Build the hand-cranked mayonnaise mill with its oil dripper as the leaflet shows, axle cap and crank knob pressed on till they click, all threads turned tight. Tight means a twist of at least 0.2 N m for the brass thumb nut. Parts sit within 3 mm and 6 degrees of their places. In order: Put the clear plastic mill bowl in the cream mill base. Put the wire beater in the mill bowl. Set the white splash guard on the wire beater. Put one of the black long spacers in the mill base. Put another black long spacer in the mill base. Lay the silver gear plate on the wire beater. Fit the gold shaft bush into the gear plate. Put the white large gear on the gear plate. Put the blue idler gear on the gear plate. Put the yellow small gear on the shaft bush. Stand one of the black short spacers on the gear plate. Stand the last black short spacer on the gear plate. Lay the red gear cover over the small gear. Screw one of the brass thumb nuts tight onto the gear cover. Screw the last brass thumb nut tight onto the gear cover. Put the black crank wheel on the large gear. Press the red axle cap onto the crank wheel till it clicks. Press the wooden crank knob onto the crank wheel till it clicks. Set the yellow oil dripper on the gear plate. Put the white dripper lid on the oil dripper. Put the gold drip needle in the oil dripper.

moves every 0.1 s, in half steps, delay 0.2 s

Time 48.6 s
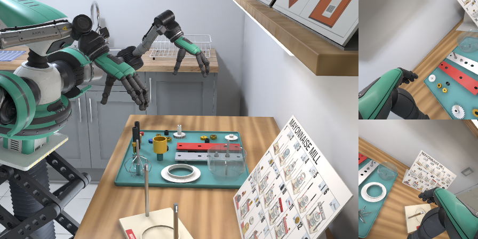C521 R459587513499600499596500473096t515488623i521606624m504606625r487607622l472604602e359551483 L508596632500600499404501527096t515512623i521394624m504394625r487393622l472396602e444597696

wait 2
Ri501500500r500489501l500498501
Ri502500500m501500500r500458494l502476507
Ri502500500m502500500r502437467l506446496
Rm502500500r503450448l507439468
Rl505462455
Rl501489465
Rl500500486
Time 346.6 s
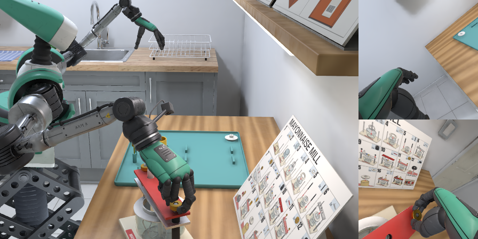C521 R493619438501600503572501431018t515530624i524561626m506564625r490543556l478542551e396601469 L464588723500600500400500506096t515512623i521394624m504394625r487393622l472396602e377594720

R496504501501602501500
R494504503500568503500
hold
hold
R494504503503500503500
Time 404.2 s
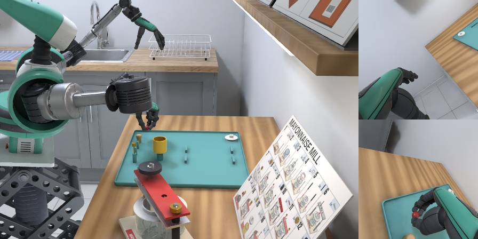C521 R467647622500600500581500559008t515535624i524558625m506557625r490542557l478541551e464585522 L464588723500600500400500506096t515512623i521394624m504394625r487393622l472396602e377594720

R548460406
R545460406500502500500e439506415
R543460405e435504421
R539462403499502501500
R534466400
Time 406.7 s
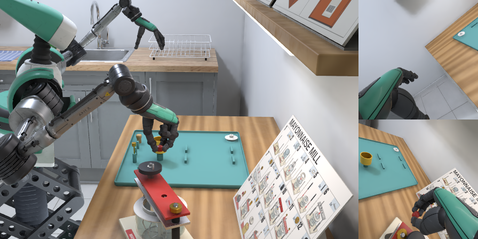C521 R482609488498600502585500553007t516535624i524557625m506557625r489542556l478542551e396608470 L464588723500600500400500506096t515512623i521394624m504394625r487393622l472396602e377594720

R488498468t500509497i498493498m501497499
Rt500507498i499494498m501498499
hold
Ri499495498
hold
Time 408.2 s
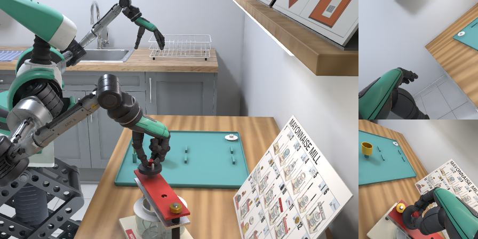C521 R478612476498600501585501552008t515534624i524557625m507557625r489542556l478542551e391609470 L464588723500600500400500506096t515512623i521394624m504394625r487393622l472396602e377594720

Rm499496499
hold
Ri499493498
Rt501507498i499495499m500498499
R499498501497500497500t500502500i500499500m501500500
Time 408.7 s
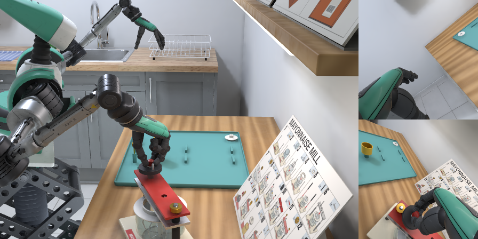C521 R478612476498600501585501552008t516535624i523557625m506557625r489542556l478542551e391609470 L464588723500600500400500506096t515512623i521394624m504394625r487393622l472396602e377594720

R499496501497500494500t500499500i500501500m500501500
R499490501t500499500i500502500m500502500e504510502
R499484499t500498500i500502500m500502500e510500499
R500482500t500498500i500503500m500503500e510498499
R500484500t500495500i500506500m500507500r500499502l500499501
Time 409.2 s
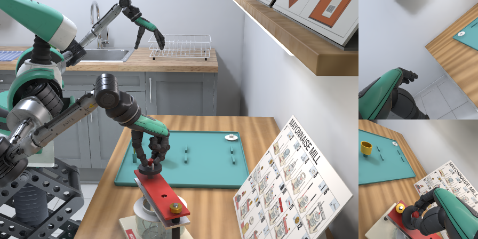C521 R478612476500600500585500553011t515533625i524559626m506558625r489542556l478542551e391610470 L464588723500600500400500506096t515512623i521394624m504394625r487393622l472396602e377594720

R500490500t500496500r500499504l501497503
Rl500499504
Rr500499506l501499503
Rl500501504
Rt500505500i500494500m500496500r500499505l501499505
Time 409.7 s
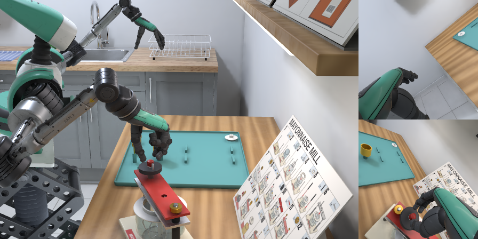C521 R478609476500600500585500552022t515528625i524565626m506565625r490541560l478540554e393610470 L464588723500600500400500506096t515512623i521394624m504394625r487393622l472396602e377594720

Rt500506500i500493500m500495500
Ri500493499m500495500
Rt500505500i500493499m500495500
Rt500505500i500494500m500495500
Rt500505500i500495500m500495500
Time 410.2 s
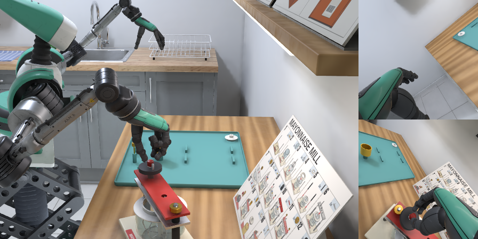C521 R478609476500600500585500552012t515533625i524559626m506561625r490540566l479539559e393610470 L464588723500600500400500506096t515512623i521394624m504394625r487393622l472396602e377594720

Rt500505500i500495500m500495500
Rt500505500m500495500
Rt500502499m500499499
Rt501512496i498494498m500494497r500500499l500500499
R500500500t502523490i496488495m499489494r500500497l501500497
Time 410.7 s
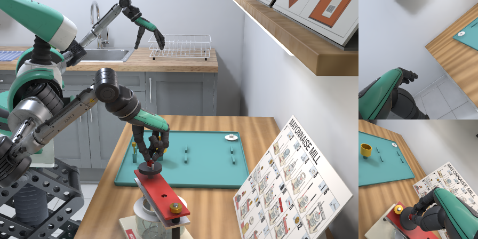C521 R478609476500600500585500552000t516539625i524552626m506554626r490540566l479539559e393610470 L464588723500600500400500506096t515512623i521394624m504394625r487393622l472396602e377594720

R500504500t504531484i495484492m499485492
R500508500t503521490i497488494m499491495r500500497l501501497
R500512500t501511495i498493497m500496498r500500497l501501497
R500514500t500501499i499499499m501501500
R500516500t500498500i500499500m501502501r500500497l500500498
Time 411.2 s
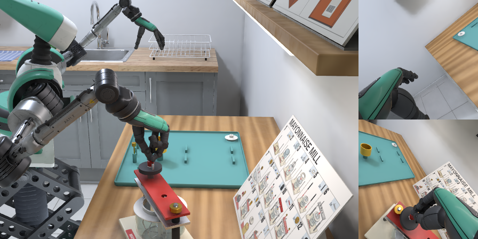C521 R478609476500600500585500552000t515546623i524549625m505549623r490540563l479539556e392610470 L464588723500600500400500506096t515512623i521394624m504394625r487393622l472396602e377594720

R501520499t501507497i499495498m500498499r500501498l500501498
R501524499t502519491i496488495m499491496l500501499
R501526499t504528485i494483492m499486493r500501499l500501499
Rt505528485m500486492r500501498l500501499
R507526499
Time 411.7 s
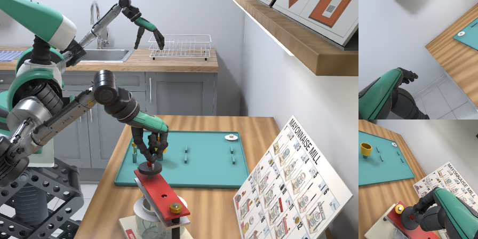C521 R478610476501600500585499552000t515546622i525550625m505550624r490540559l479540553e391610470 L464588723500600500400500506096t515512623i521394624m504394625r487393622l472396602e377594720

Rr500501498l500501499
hold
R506524500t504524487i495485493m499489493
R506516500t502512494i497494497m499497497r500499502l501499502
R507508499t501491501i501508500m501510501r500499507
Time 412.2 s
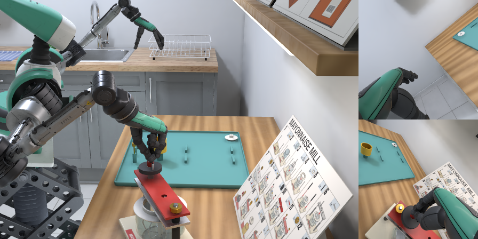C521 R477610476502600500585499552000t515549621i525550625m506549623r490542557l478542552e391610470 L463588723500600500400500506096t515512623i521394624m504394625r487393622l472396602e377594720

R507500496t501479503i501509499m500514502r500499506l501497505
R504496499t500477504i501513500m501515503l501498506
R500494500t499477504i500509500r500500502l500499505
R499496501t500493501r500500502
R499506501t500501500i500502500r500500502
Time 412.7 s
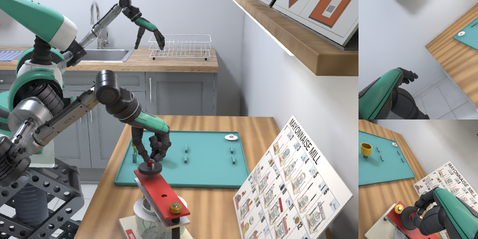C521 R478610476500600500585500553013t515533624i524560625m505561625r490541563l479539557e392610470 L464588723500600500400500506096t515512623i521394624m504394625r487393622l472396602e377594720

R500514500r500500502
R501518499
R501514501
R500508500
hold
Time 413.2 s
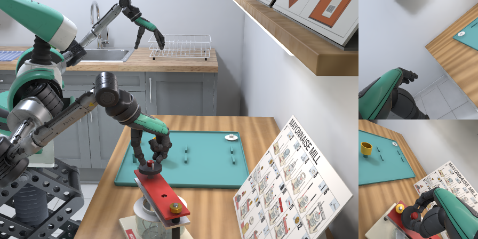C521 R478612476500600500585500553023t515528625i524566625m506565626r490541566l479539559e391610470 L464588723500600500400500506096t515512623i521394624m504394625r487393622l472396602e377594720

hold
Rt500501500i500499500m500498500
Rt500505500i500496500m500494500
hold
Rt500505500i500495500m500494500
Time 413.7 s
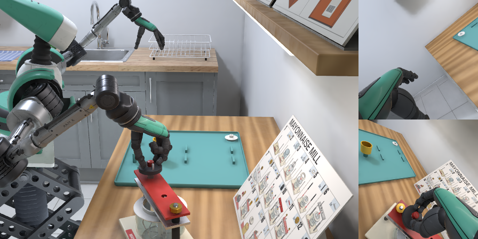C521 R478613476500600500585500553023t515528625i524566625m506565626r490541566l479539559e390610470 L464588723500600500400500506096t515512623i521394624m504394625r487393622l472396602e377594720

Rt500505500i500495500m500494500
Rt500503500i500495500m500494500
Rt500500499i500495500m500499499
Rt500503499i500498500m500497499
Rt500508498i499499499m500496498r500500499
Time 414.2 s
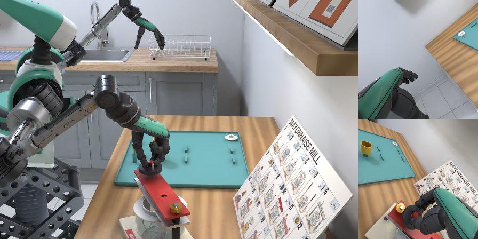C521 R478612476500600500585500552011t515533625i524559625m506558626r490541566l479539559e390610470 L464588723500600500400500506096t515512623i521394624m504394625r487393622l472396602e377594720

Rt501510498i499499499m500495498r500500497l500500497
Ri499498499
Rt500508498r500500497
Rt500507498i499497499r500500497l501501498
hold
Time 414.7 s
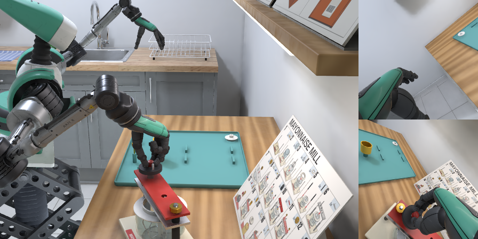C521 R478613476500600500585500552009t515534625i524558625m506557626r490541564l479539558e390610470 L464588723500600500400500506096t515512623i521394624m504394625r487393622l472396602e377594720

hold
R499498501r500501498l500500498
R499496501
R500494500
hold
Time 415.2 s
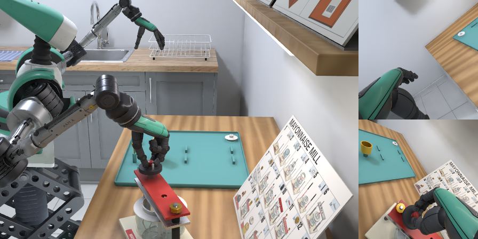C521 R478613476500600500585500552009t515534625i524558625m506557626r490541560l479540554e390610470 L464588723500600500400500506096t515512623i521394624m504394625r487393622l472396602e377594720

R499494501
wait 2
R500500500t500506498i500498499m500496498
R500502500t500502500i500499500m500499500
R500502500t500499500i500501500m500501500
Rt500499500i500502500m500502500
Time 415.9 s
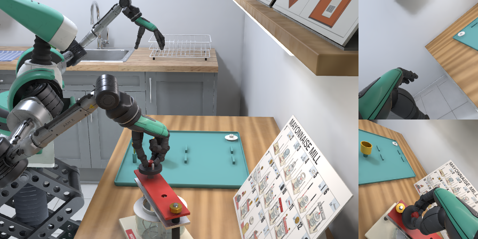C521 R478612476500600500585500553009t515533625i524558625m506557626r490541559l479540553e390610470 L464588723500600500400500506096t515512623i521394624m504394625r487393622l472396602e377594720

Rt500498500i500502500m500502500
Rt500498500i500503500m500503500
Rt500494500i500505500m500508500r500500501l500500501
Rt500493499i500505500m500510499r500500502
R500502500m500506499r499500503l500500502
Rt500498500m500501500r499500503
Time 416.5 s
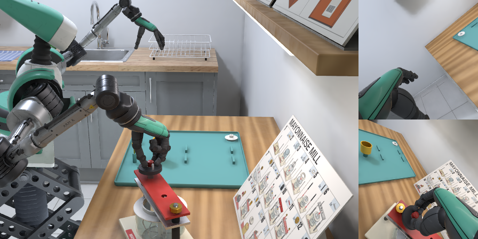C521 R478613476500600500585500552015t515531625i524561625m506560626r490541559l479540553e390610470 L464588723500600500400500506096t515512623i521394624m504394625r487393622l472396602e377594720

Rt500501500r500500502l500500502
Rt500502500i500499500m500499500r500499504l500499504
Rt501508498i499497499m500497498r500499502l501499503
Rt501513497i499495498m500495497r500500498l501500499
R500490500t501510498i499496499m500496499r500500498l501500498
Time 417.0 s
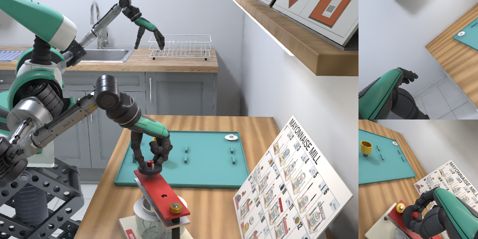C521 R478613476500600500585500552025t515526624i524565625m506567626r490541564l478540557e390610470 L464588723500600500400500506096t515512623i521394624m504394625r487393622l472396602e377594720

R500472500t500501500i500501500m500500501r500500499l500500499
R505466520t500494502i501506502m500504502r500500502l500500502e520494498
R513480550t499491502i501506501m500505501l500500502e520494498
R521498580500498500500r500500502l500500502e516498499
R525516596
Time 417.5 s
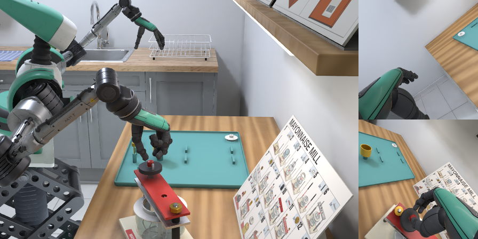C521 R479608478500600500585500552019t516531624i523565625m506565625r490541564l479539558e392609470 L464588723500600500400500506096t515512623i521394624m504394625r487393622l472396602e377594720

R524522605500498500500t500499500i500501500
R521528607500498500500
R517528609
R515528610503498500500e524490500
R511528608503498500500e530490500
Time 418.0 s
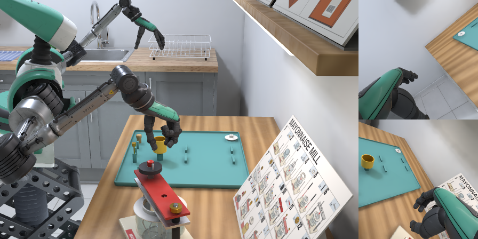C521 R485613503500600499584500554027t515526624i524568625m506568625r490540566l479539559e396607470 L464588723500600500400500506096t515512623i521394624m504394625r487393622l472396602e377594720

R507526609e534486502
R501530609500498500500
R497526610
R491530610501496499500
R490528609
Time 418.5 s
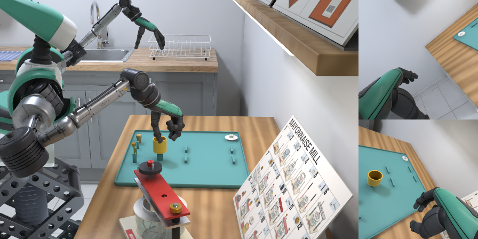C521 R487620531500600499584501555027t515526624i524568625m506568625r490540566l479539559e404603470 L464588723500600500400500506096t515512623i521394624m504394625r487393622l472396602e377594720

R486528607503498500500
R480528607501498501500
R474528606
R470528605
R469530603501498499500
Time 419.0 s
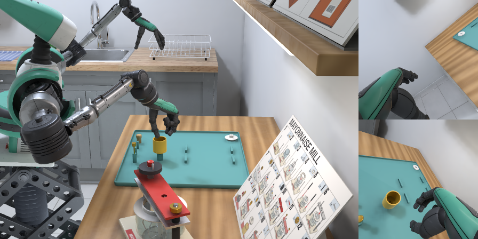C521 R483627559500600500582501557027t515526624i524568625m506568625r490540566l479539559e419596473 L464588723500600500400500506096t515512623i521394624m504394625r487393622l472396602e377594720

R465530601e582472550
R461532600500498500500e583470560
R458532597500498500500e581474567
R452536594501498501500e578480578
R450534594e576484588
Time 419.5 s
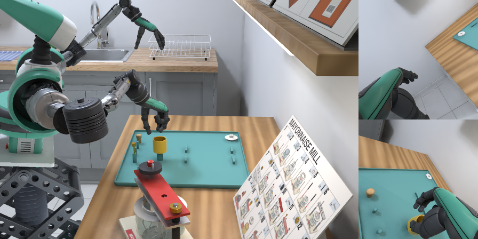C521 R475635585500600499582500558027t515526624i524568625m506568625r490540566l479539559e439589485 L464588723500600500400500506096t515512623i521394624m504394625r487393622l472396602e377594720

R450532588500498500500e570486596
R450530579e559488592
R458524564
R471516548
R482512527503498500500
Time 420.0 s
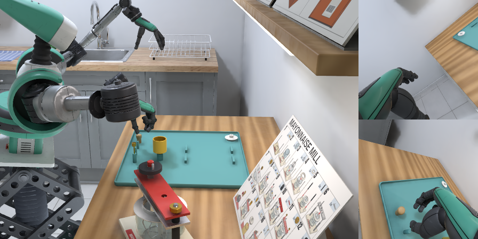C521 R464643606500600499581501559027t515526624i524568625m506568625r490540566l479539559e458585507 L464588723500600500400500506096t515512623i521394624m504394625r487393622l472396602e377594720

hold
hold
R500498500500500500500
R500498500
hold
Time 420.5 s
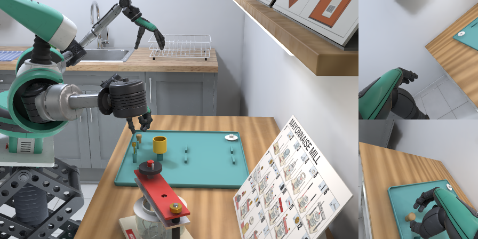C521 R460646613500600500580500559027t515526624i524568625m506568625r490540566l479539559e462585516 L464588723500600500400500506096t515512623i521394624m504394625r487393622l472396602e377594720

hold
R499512499
R500524497
R501534499
R500536500
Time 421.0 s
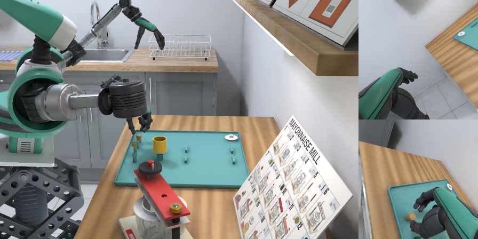C521 R460647613500600500581500559027t515526624i524568625m506568625r490540566l479539559e462585516 L464588723500600500400500506096t515512623i521394624m504394625r487393622l472396602e377594720

R499532501
R500522500
R501512499
Re500496503
hold
